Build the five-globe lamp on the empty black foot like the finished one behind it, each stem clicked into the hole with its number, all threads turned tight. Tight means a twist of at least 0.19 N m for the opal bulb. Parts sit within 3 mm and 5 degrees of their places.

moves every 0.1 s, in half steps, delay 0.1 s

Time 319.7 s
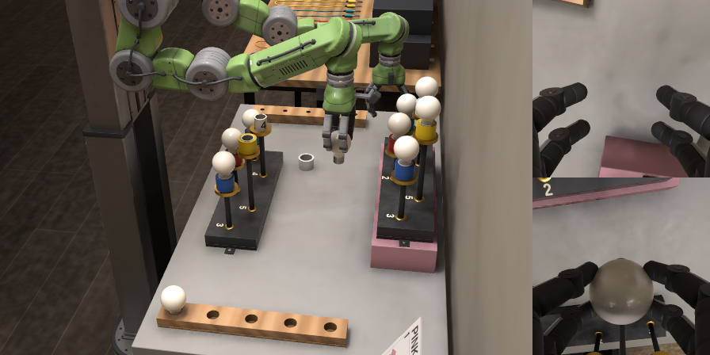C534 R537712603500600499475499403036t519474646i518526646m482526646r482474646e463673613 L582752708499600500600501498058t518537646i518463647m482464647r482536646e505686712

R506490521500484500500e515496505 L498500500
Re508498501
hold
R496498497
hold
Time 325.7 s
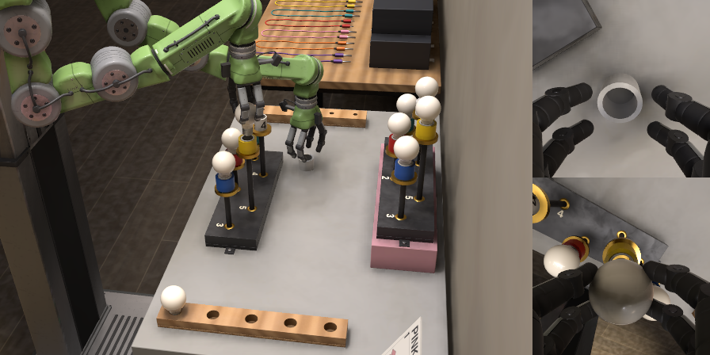C534 R483701618500600500532500405036t518474646i518526646m482526646r482474646e412664599 L521767679500600500566500575050t518533646i518467647m482467647r482533646e446687682

hold
R496500499
R494504499
R494508497
R496512497
R498512500
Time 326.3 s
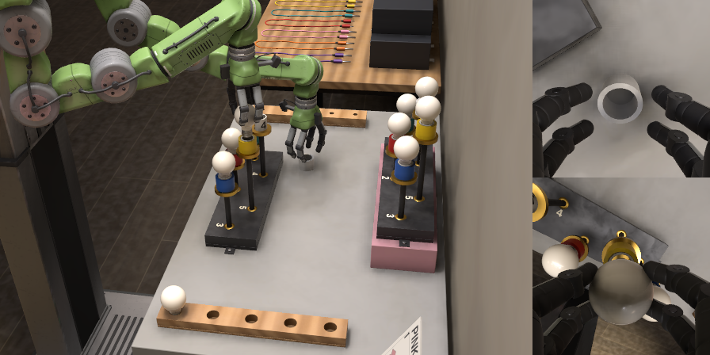C534 R482703618500600500532500405036t518474646i518526646m482526646r482474646e412665598 L521767679500600500566500575050t518533646i518467647m482467647r482533646e446687682

R498510500
R496512499
R496516499
R498510500e500504500
R496506497e500496500
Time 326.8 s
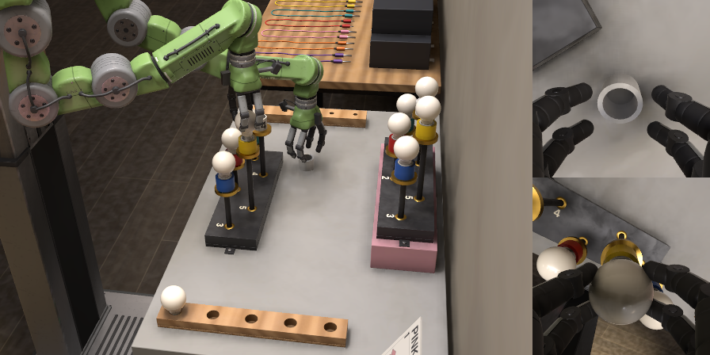C534 R482707618500600500532500405036t518474646i518526646m482526646r482474646e411668598 L521767679500600500566500575050t518533647i518467647m482467647r482533646e446687682

Re500496500 Le500502500
hold
hold
hold
R496502499500526500500
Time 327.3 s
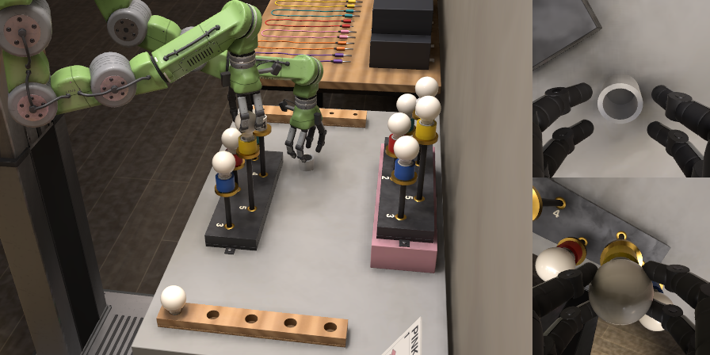C534 R482707618500600500532500405036t518473646i518526646m482526646r482474646e411667598 L521767679500600500566500575050t518533646i518467647m482467647r482533646e446687682

R496502499500558500500
R498500500500584500500e506508501
R498502500500602500500
R496502499500608500500e506508501
R496500497500610500500e504500501
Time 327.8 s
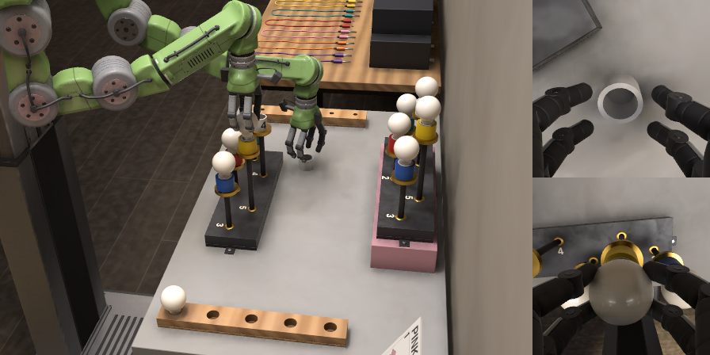C534 R482707618500600500466500406036t518474646i518526646m482526646r482474646e412669598 L521767679500600500566500575050t518533647i518467647m482467647r482533646e446687682

R498502500500610500500e504500501
R498502500500610500500t500508498i500489497e506500501
R496500499500610500500e504500501
R496500497500610500500e504498501
R498502500500610500500e506500501
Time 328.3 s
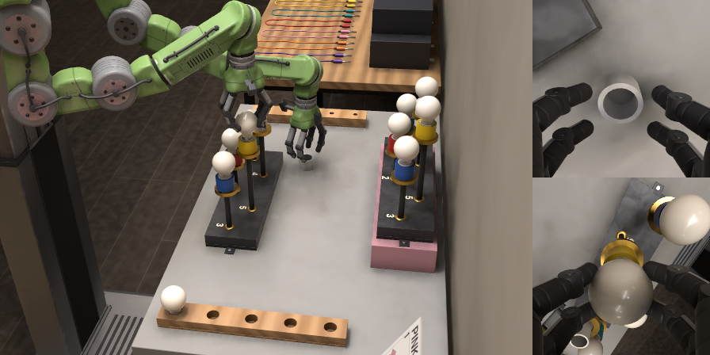C534 R482707618500600500402500481036t518474646i518526646m482526646r482474646e411669598 L521767679500600500566500575050t518533646i518467647m482467647r482533646e446687682

R498502500500610500500e506500501
R496500497500610502500e506502501
R496500497500608500500e506502501
R498500500500610500500e504502501
R496500499500610500500e504500501
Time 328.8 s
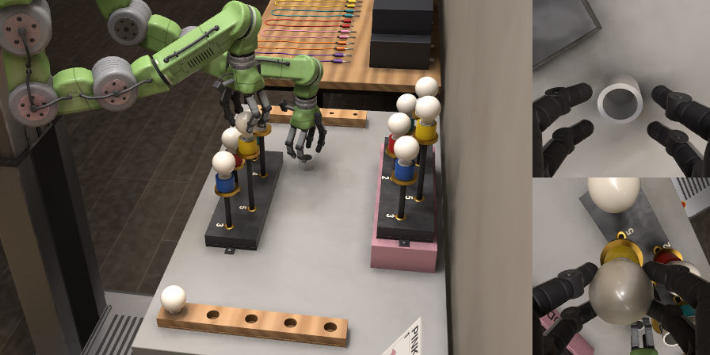C534 R482707618500600500433500574036t518474646i518526646m482526646r482474646e412670598 L521767679500600500566500575050t518533646i518467647m482467647r482533646e446687682

R496500497500610500500e504498501
R498500498500610500500e504498499
R498500498500608500500e504500499
R496500499500608500500e502500498
R496500499500610498500e502502500
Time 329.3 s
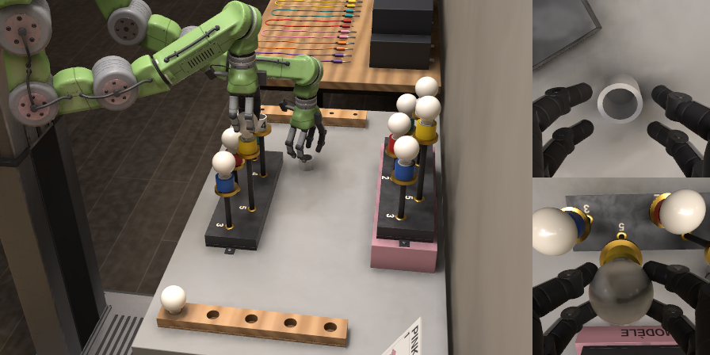C534 R482708618500600500529500596036t518474646i518526646m482526646r482474646e412669599 L521767679500600500566500575050t518533646i518467647m482467647r482533646e446687682

R498500498500610498500e502502498
R496500497502610500500e504502499
R496500497502610500500e504502499
R498500500500610500500e504500501
R496500499500608500500e504500501
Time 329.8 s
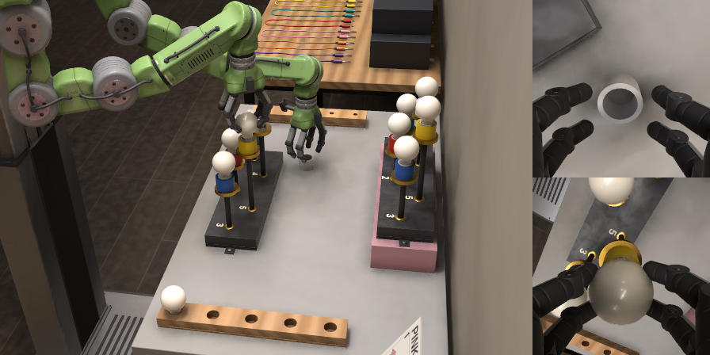C534 R482708618500600500597500525036t518474646i518526646m482526646r482474646e412670598 L521767679500600500566500575050t518533647i518467647m482467647r482533646e446687682

R496500497500606500500e502504500
R496500497500600500500
R496500499500582500500
R498500500500558500500
R496500499500532500500
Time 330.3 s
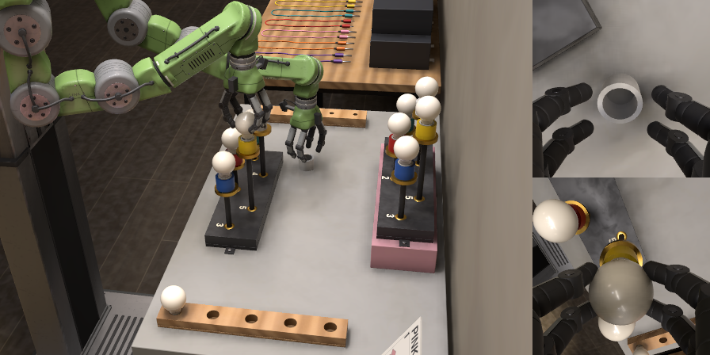C534 R482708618500600500581500441036t518474646i518526646m482526646r482474646e412671599 L521767679500600500566500575050t518533647i518467647m482467647r482533646e446687682

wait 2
Rt500506499i499491498m499491498r499508498
Rt500502500i500497500m500497500r500503500
Rt500499500i500501500m500501500r500499500
Rt500499500i500501500m500501500r500499500
Rt500498500i500502500m500502500r500498500
R498500498500496500500t500497500i500502500m500502500r500498500
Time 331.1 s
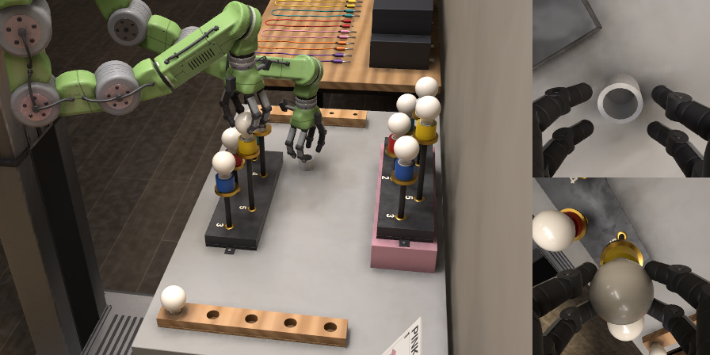C534 R482708618500600500575500434040t519472646i518528646m482528646r482473646e412672599 L521767679500600500566500575050t518533646i518467647m482467647r482533646e446687682

R498498498500472500500r500498500
R498498500500444498500t500499500m500502500r500498500
R496498499500416498500t500499500i500501500r500498500
R496498499500398500500i500501500e494474497 Le504500499
R498498498500392500500
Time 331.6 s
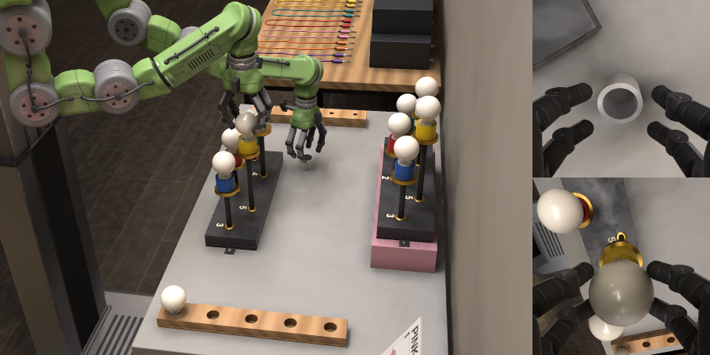C534 R482708618500600500595500468044t519470646i518530646m482530646r482470646e412671599 L521767679500600500566500575050t518533647i518467647m482467647r482533646e446687682

R498498498500392500500i500501500
R496500499500390500500m500501500r500499500
R496498499500390500500e500496500
R498498500500390500500e502504500
R498498500500392500500e504502501
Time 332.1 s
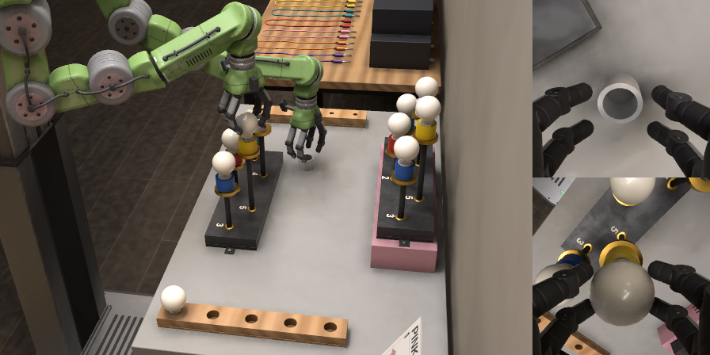C534 R482708618500600500576500565046t519469646i518531646m482531646r482469646e410666598 L521767679500600500566500575050t518533646i518467647m482467647r482533646e446688682

R498498498500392500500e504500501
R496500497500390500500
R496498499500390500500e502498500
R496498499500390500500e506508501 Le502494500
R498498500500390500500
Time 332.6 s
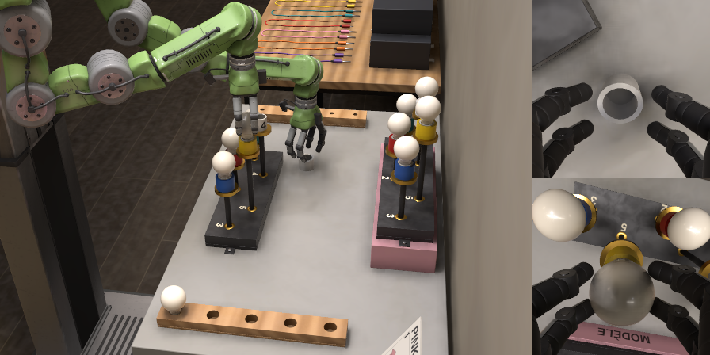C534 R482708618500600500484500599046t519469646i518531646m482531646r482469646e410666598 L521767679500600500566500575050t518533646i518467647m482467647r482533646e446688682

R498498498500390500500e502496500
R498500500500390500500e502500500
R498500500500390500500e502502500
R496498499500390500500e502502500
R496498497500390500500e502502500
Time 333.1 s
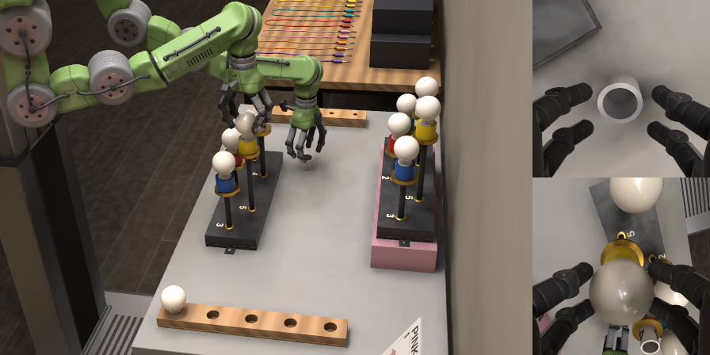C534 R483708618500600500407500537046t519469646i518531646m482531646r482469646e410666598 L521767679500600500566500575050t518533647i518467647m482467647r482533646e446688682

R496498497500390500500e502500500
R498500498500390500500e502500500
R498500500500392500500e502502500
R496498499502390500500e502502500
R496498499502390500500e502500500
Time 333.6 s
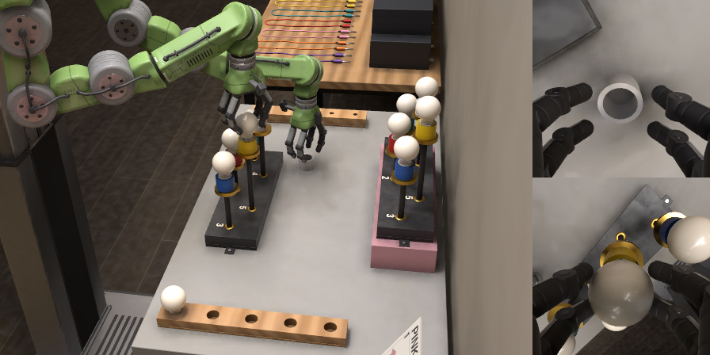C534 R482708618500600500421500439046t519469646i518531646m482531646r482469646e411666598 L521767679500600500566500575050t518533646i518467647m482467647r482533646e446688682

R498498498500390500500e500498500
R498500498500392498500e500498500
R496500499500400500500e500500500
R496498499500420500500
R498498500500442500500e502498500
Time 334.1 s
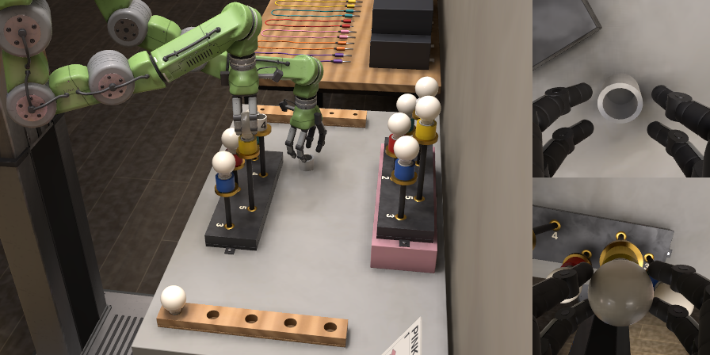C534 R482708618500600500509500400046t519469646i518531646m482531646r482469646e410666598 L521767679500600500566500575050t518533646i518467647m482467647r482533646e446687682

R498498498500468500500
hold
hold
hold
Rt500504500i500496500m500495500r500504500
hold
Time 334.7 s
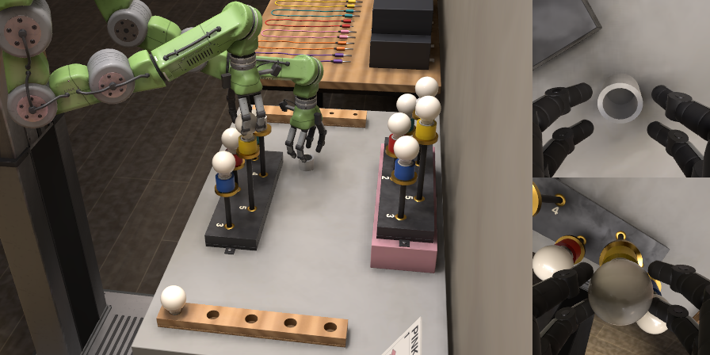C534 R482708618500600500536500407046t519469646i518531646m482531646r482469646e410665598 L521767679500600500566500575050t518533647i518467647m482467647r482533646e446688682

Rt500504500i500496500r500504500
Rt500499500i500496500m500501500r500504500
Rt500501500i500499500m500498500r500501500
R496500499500504500500t500505499i500494499m500493499r500506499
R496500499500528500500t500509498i500490497m500487497r500511497
R498500500500560498500t500510497i500487496m500486496r500513496
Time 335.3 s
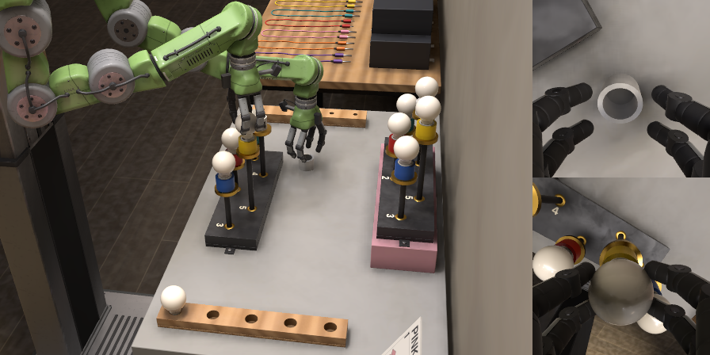C534 R482708618500600500535500406040t519471647i518527646m482528647r482472646e410665598 L521767679500600500566500575050t518533647i518467647m482467647r482533646e446688682

R498498500500588498500r500512497
R496498497500608500500t500508498i500488497m500488497
R498498498500616500500e506510501
R498498500500616500500
R496498499500616500500e504502501
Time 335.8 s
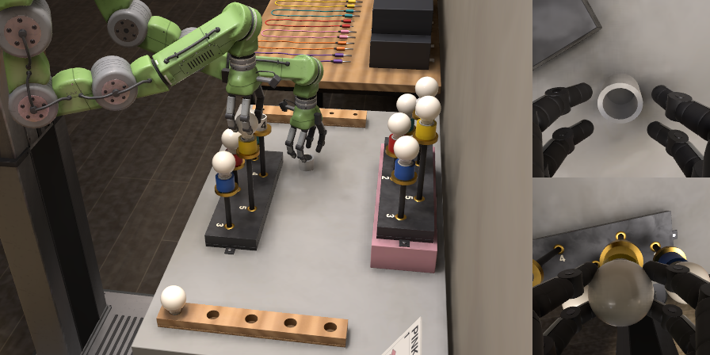C534 R482708618500600500454500411036t519474646i518526646m482526646r482474646e411669598 L521767679500600500566500575050t518533647i518467647m482467647r482533646e446688682

R498498498500618500500e502498500
R498498498500618500500e504498501
R496498499500616500500e504500501
R496498499500618500500e502498500
R498498498500618500500e502498500
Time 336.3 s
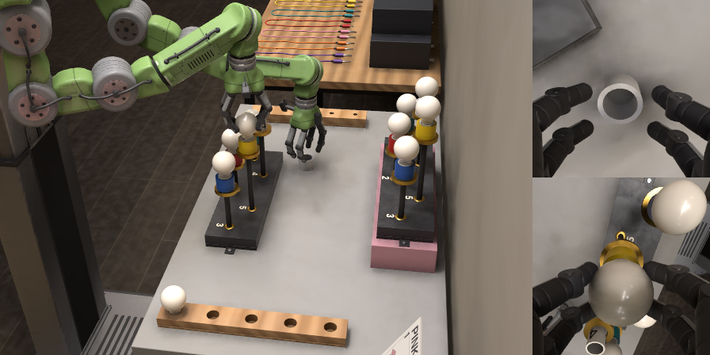C534 R482708618500600500400500500036t519474646i518526646m482526646r482474646e411670598 L521767679500600500566500575050t518533647i518467647m482467647r482533646e446687682

R498498498500618500500e504498501
R496498497500616500500e504498501
R496498499500616500500e504498501
R496498499500618500500e504500501
R496498497500618500500e504500501
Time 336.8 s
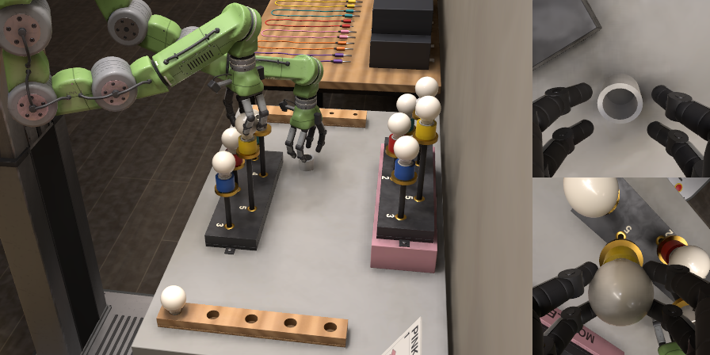C534 R482709618500600500455500589036t519474646i518526646m482526646r482474646e411670598 L521767679500600500566500575050t518533647i518467647m482467647r482533646e446687682

R496498497500618500500e506500501
R496498499500616500500e504498501
R496498499500616500500e504498501
R496498497500618500500e504498501
R496498497500618500500e504500501
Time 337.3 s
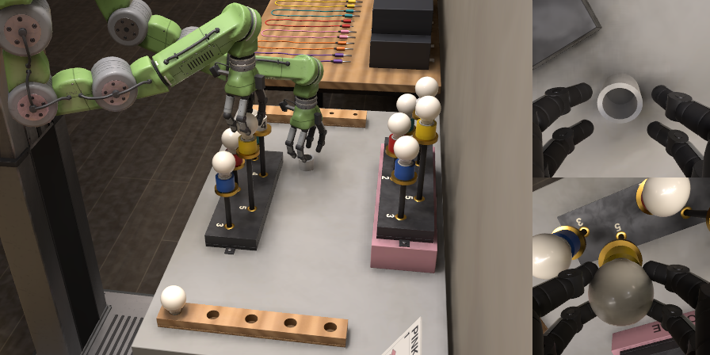C534 R482709618500600500559500581036t519474646i518526646m482526646r482474646e411670598 L521767679500600500566500575050t518533646i518467647m482467647r482533646e446687682

R496498499500616500500e504500501
R496498499500616500500e504500501
R496498499500614500500e502502500
R496498497500608498500
R496498499500588498500
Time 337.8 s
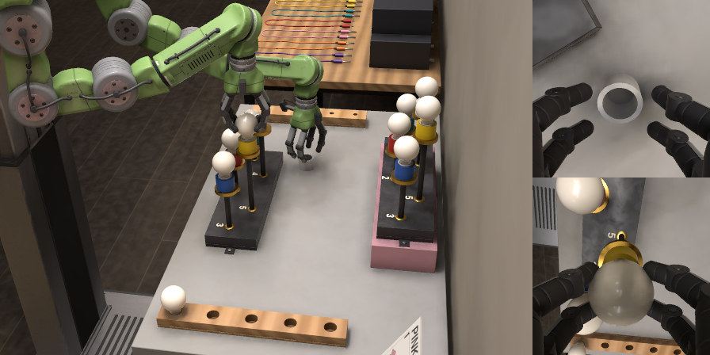C534 R482709618500600500599500485036t519474646i518526646m482526646r482474646e411670599 L521767679500600500566500575050t518533647i518467647m482467647r482533646e446687682

R498498500500564500500
R498498500500534500500
Rt499506499i500490498m500490498r500509498
Rt499504499i500493498m500493498r500507498
hold
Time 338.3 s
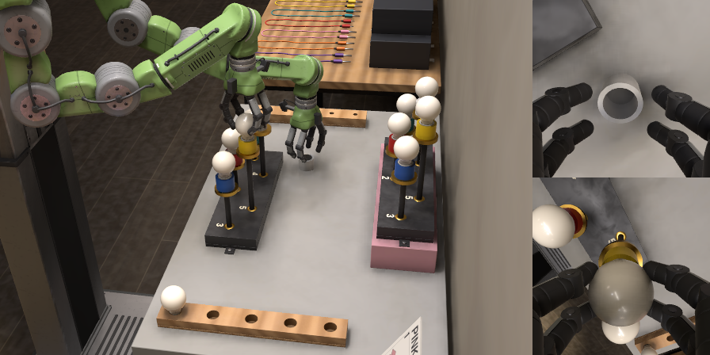C534 R482709618500600499580500440037t518473646i518526646m482526646r482474646e412673599 L521767679500600500566500575050t518533646i518467647m482467647r482533646e446688682

Rt500504499i500494499m500494499r500506499
Rt500501500i500498500m500498500r500502500
R496498497502502500500t500499500i500501500m500501500r500499500
Ri500501500m500501500r500499500
R498500500500500500500t500498500i500502500m500502500r500498500
Rt500498500i500502500m500502500r500498500
R496498499500494500500t500497500i500502500m500503500r500498500
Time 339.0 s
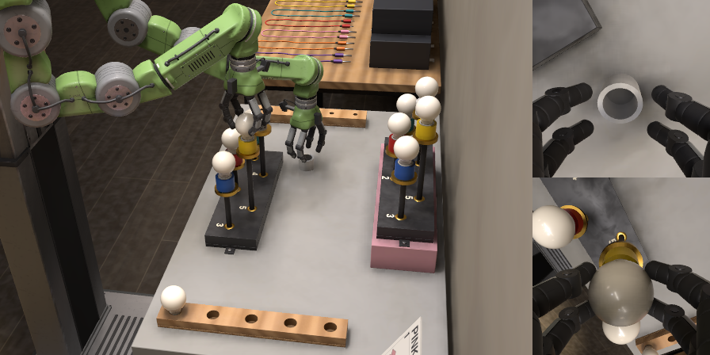C534 R483709618500600500579500439041t519471646i518528646m482528647r482472646e412673599 L521767679500600500566500575050t518533646i518467647m482467647r482533646e446687682

R496498497500474500500t500498500
R496498497500452500500t500499500m500501500
R496500499500430500500i500501500m500501500r500499500
R498500500500412500500i500501500r500499500
R498498500500406500500e496476497 Le504500499
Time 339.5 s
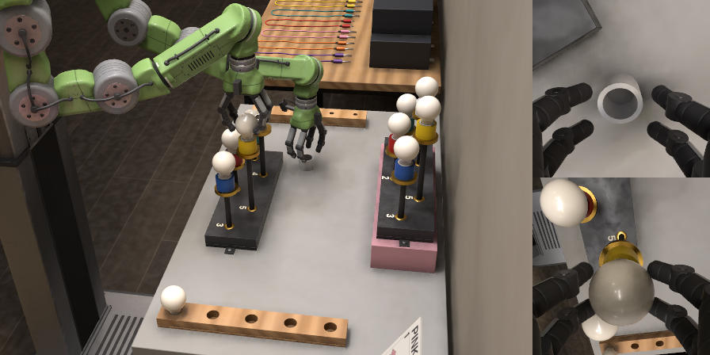C534 R482709618500600500597500478045t519469646i518530646m482531647r482470646e412671599 L521767679500600500566500575050t518533647i518467647m482467647r482533646e446687682

R498496500500406498500i500501500r500499500
R496498499500406498500
R496500497500406500500
R498498498500410500500e502496500
R498498498500414500500
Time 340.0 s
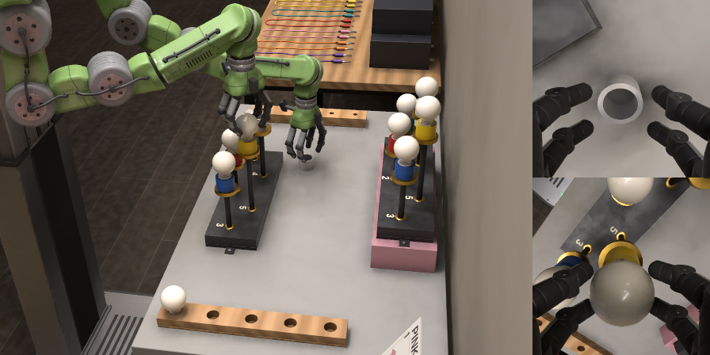C534 R482709618500600500579500561046t519469646i518531646m482531647r482469646e410666598 L521767679500600500566500575050t518533646i518467647m482467647r482533646e446688682

R498498500500430500500e506506501 Le502498500
R498498500500450500500
R496500499500472500500t500499500
hold
L496498499
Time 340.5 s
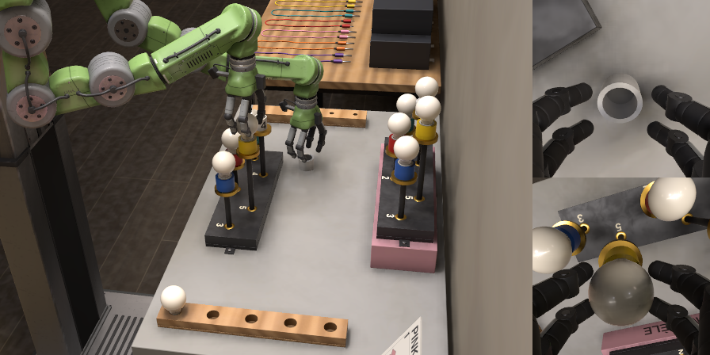C534 R482709618500600500541500591046t519469646i518531646m482531647r482469646e410667598 L521767679500600500566500575050t518533647i518467647m482467647r482533646e446688682

hold
Rt500503500i500498500m500497500r500502500 L496500499
Rt500505500i500496500m500495500r500505500 L496508497
Ri500496500 L496516497
Rt500505500i500495500m500495500r500504500 L496522497
Rt500505500i500496500m500500499r500500501 L498522500
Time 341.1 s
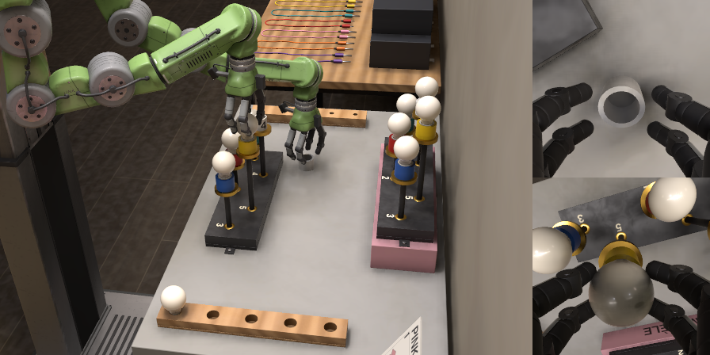C534 R482709618500600500542500591040t519472646i518528646m482528647r482472646e410667598 L521769679499600500566500575050t518533646i518467647m482467647r482533646e446688682

Rt500501500i500499500m500499500r500501500 L498518500
R498498498500504500500t500503499i500495499m500493499r500507499 L498512500
R498498498500528500500t500506498i500491497m500488497r500511497
R498498500500558500500r500509497
R498498500500584500500r500508498
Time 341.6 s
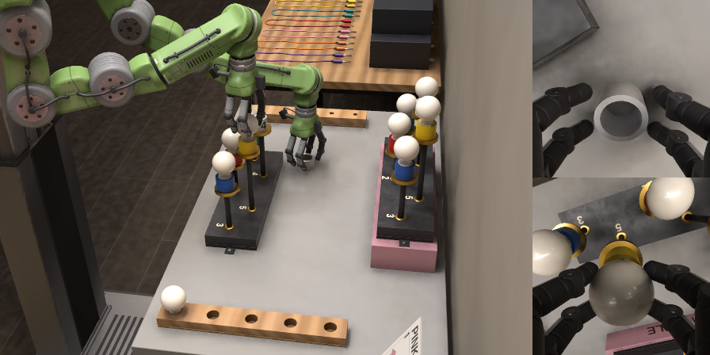C534 R482709618500600500549500587036t519474647i518526646m482526647r482474647e410667598 L521774679499600500566500575050t518533646i518467647m482467647r482533646e447689682

R496498499500602500500i500492498m500491498e504510501
R496498497500604500500t500507498i500491498m500490498r500510498
R496498497500596500500t500508498i500489498m500489497r500511497e504504501
R496498499500576498500t500509497i500488497m500487496r500512496e502498500
R496498499500556498500r500512497
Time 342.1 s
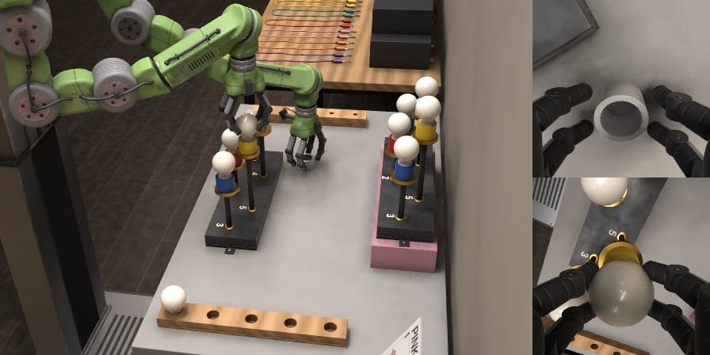C534 R482709618500600500598500519035t519475646i518525646m482526646r482475646e411670598 L521774679499600500566500575050t518533646i518467647m482467647r482533646e447688682

R496496497500538500500
R498496498500526500500r500511497
R498496498500514500500
hold
hold
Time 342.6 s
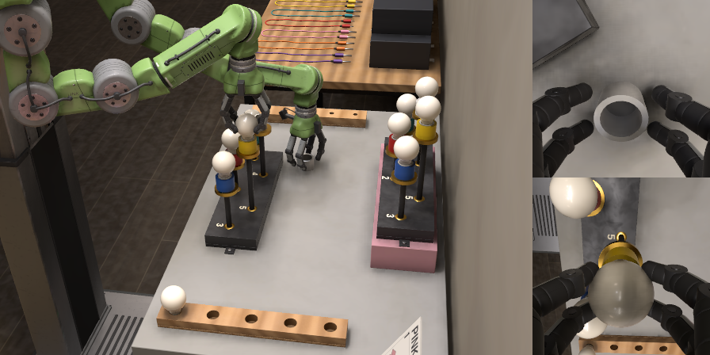C534 R482709618500600500599500487034t519475646i518524646m482526646r482475646e411671598 L521774679500600500566500575050t518533646i518467647m482467647r482533646e447688682

hold
hold
R496494497
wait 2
Rt500504499i500495499m500493499r500505499 Lt500495500i500506500m500506500r500495500
Rt500501500i500500501m500500501r500501500 Lt500489500i500511500m500511500r500489500
Rt500499500i500501500m500501500r500499500 Lt500488500i500512500m500512500r500488500
R496492497t500499500i500501500m500501500r500498500 Lt500489500i500511500m500511500r500488500
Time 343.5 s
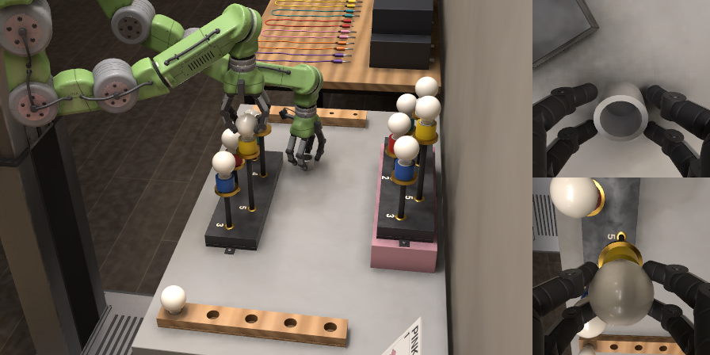C534 R482709618500600500599500487037t519474646i518526647m482527647r482474647e411671598 L521774679500600500566500575036t518526647i518474647m482474647r482526647e447688682

R496476497t500498499i500501499m500502499r500498499 Lt500497499i500506499m500506499r500495499
R496456497t500498499i500502499m500502499r500498499 Lt500495497i500510496m500510496r500490496
R497446495t500491500i500508499m500508500r500491500 Lt500491496i500516494m500516494r500485494
R496450487t500490500i500511500m500510500r500489500
R494466464500498500500 Li500513495m500513495r500485495
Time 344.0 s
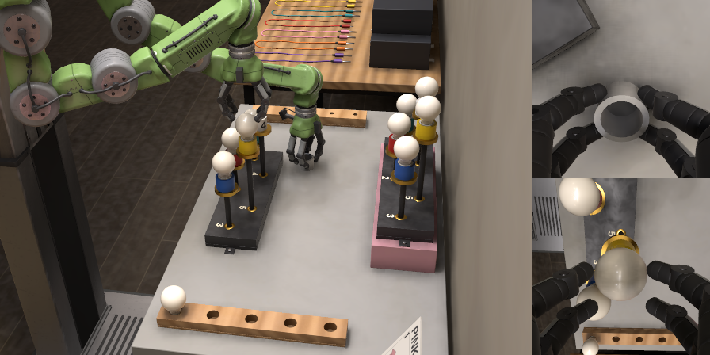C534 R482700617500600500599500486049t519467646i518532646m482532646r482468646e412665598 L521774679500600500566500575024t518521646i518480646m482480646r482521646e447688682

R492486440500496500500t500496500m500505500r500495500 Lt500491497
R489512419500494500500
R486532402500494500500
R481546397500494500500e481544466 Le504496499
R478554403500492500500 L496494499
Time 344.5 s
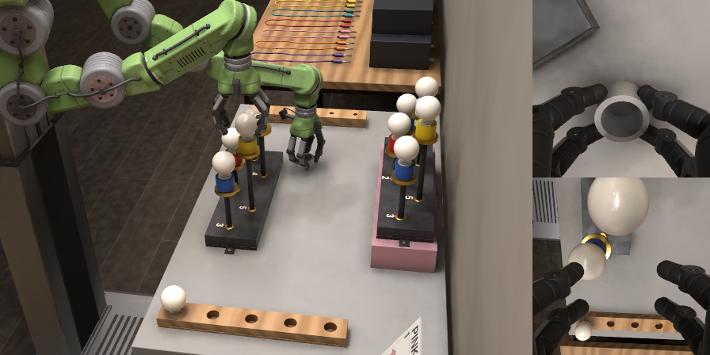C534 R480701598500600501599500490061t519461646i518538646m482539647r482461646e408664592 L521774679500600500566500575024t519520646i518481646m482480646r482521646e447688682

R475558407498490500500 L496474499
R473558408498490502500 L496450499
R468558411498492502500 L488424498
R463558410498492500500 L480406497
R458556412498490500500e467526482 L479396494e486490500
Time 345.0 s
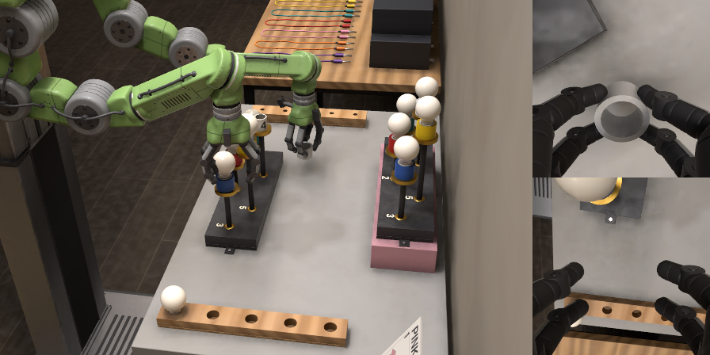C534 R474717573500600500600500498061t519461646i518538646m482539647r482461646e401676584 L520761678500600500566500575024t519520646i518481646m482480646r482521646e444687682

R454554413500490500500e468522484 L477396490e482484497
R450552414500490500500 L478396486
R443548415498490500500 L477398482
R437544418498492500500 L471400477
R432540421498492500500 L466404472
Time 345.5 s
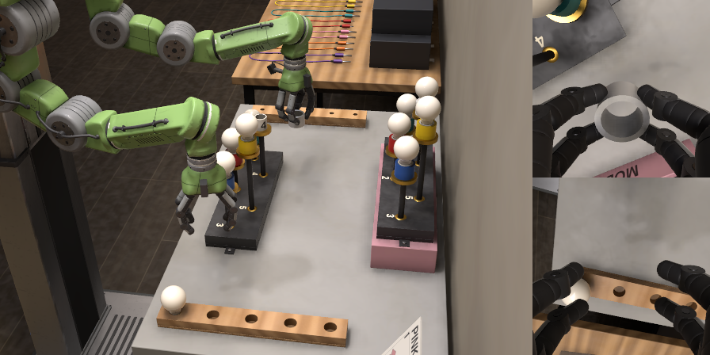C534 R460732549500600501600500508061t519461646i518538646m482539647r482461646e392683580 L514734675501600500566499575024t519520646i518481646m482480646r482521646e437682681

R430542425498492500500 L456412462
R429546431498492500500 L447422454
R438554447 L435444450
R453564464498496502500 L428466449
R475558480 L432490458
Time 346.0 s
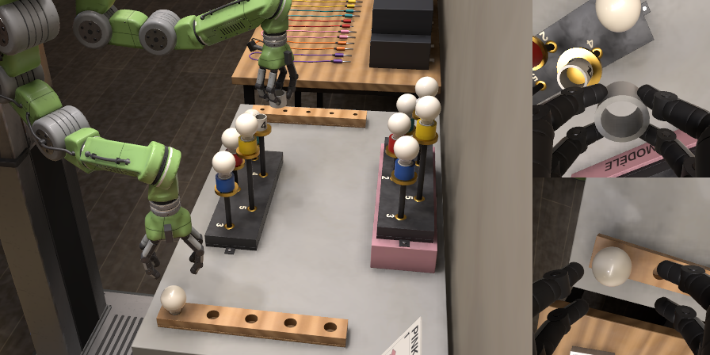C534 R443746531500600501599500514061t519461646i518538646m482539647r482461646e384688580 L500714663501600500566499575024t519520646i518481646m482480646r482521646e428673678

R489546492498498500500e498512500 L447508469e462514496
R498526500 L467518482
R500508502 L483520491
L494512499
R498498502500500500500 L496506501
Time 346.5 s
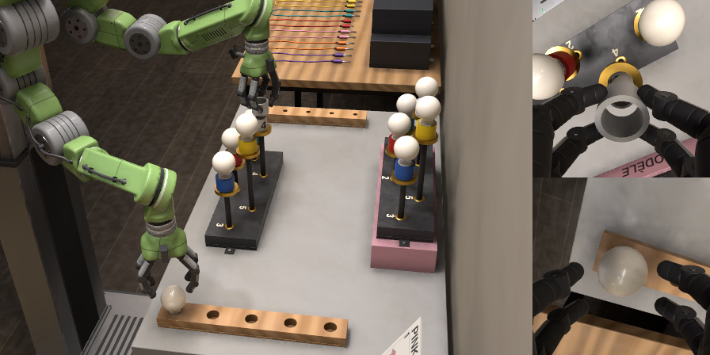C534 R441754529500600500599500516061t519461646i518538646m482539647r482461646e383692580 L490716657500600500566500575024t519520646i518481646m482480646r482521646e419676677

hold
hold
hold
hold
R499500504 L500500502
Li501512496m501512496r501484494
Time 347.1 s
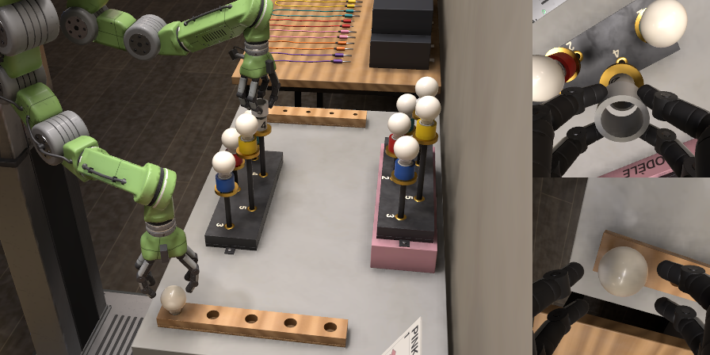C534 R441754529500600500599500515061t519461646i518538646m482539647r482461646e383691580 L490717657500600500566500575024t519520646i518481646m482480646r482521646e419676677

R499500504
hold
L498500502
hold
R498502500 L498500502
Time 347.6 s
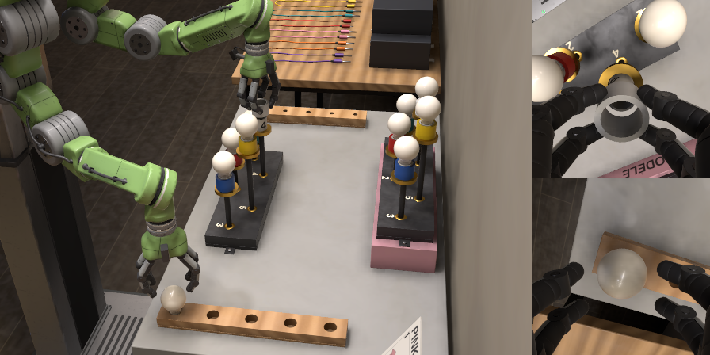C534 R441754529500600500599500516061t519461646i518538646m482539647r482461646e382692580 L490717657500600500566500575024t519520646i518480646m482480646r482521646e419676677

R498510500 L498504502
R500518500 L498510502
R500528500 L498512502
R498530500 L498512502
R498528502 L498510502
